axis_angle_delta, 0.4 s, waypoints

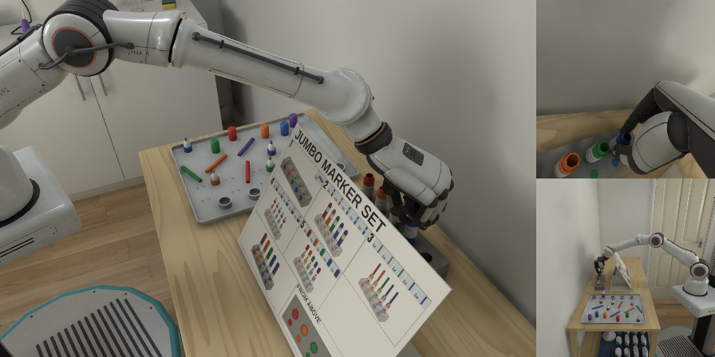R 686 -576 102, 2 -4 -100, 50 -86 4, 5, tips 22 48 176, 22 86 178, 10 63 90, -14 61 80, -31 59 73. Base. Camera 130 -900 715, 44 63 -64, 79 -61 -6

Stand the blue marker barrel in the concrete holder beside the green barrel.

position: -0.1 0.0 -0.4; rotation: -0.93 -0.35 0.06 0.1; gripper: 0.9; thumb: 0.0 -0.3 0.0; index: 0.0 0.3 0.0; middle: 0.0 0.0 0.0; ring: 0.0 0.0 0.0; little: 0.0 0.0 0.0
